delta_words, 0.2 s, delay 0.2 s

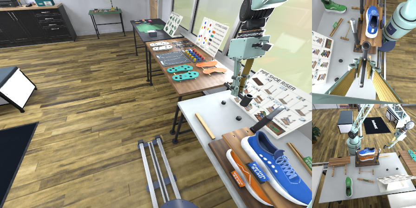R 418 394 447, 11 93 -35, -96 1 -27, 18. Base. Head 37 48. Camera 731, 0 74 67, 100 0 0

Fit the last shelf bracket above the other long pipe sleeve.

R left 16 up 62 near 13 ccw 26 tipleft 1 close 18 B500500500 E500500
